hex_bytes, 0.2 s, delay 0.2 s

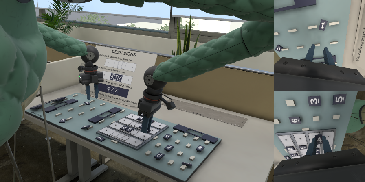R 51 483 933, -12 99 4, -44 -2 -90, 21. L -206 483 1256, 5 100 -8, 85 0 53, 30. Camera 560, 1 34 94, 100 -3 0

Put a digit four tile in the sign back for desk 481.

67E79E8247BC86B39ADCC8AA7E681780384B838BA9
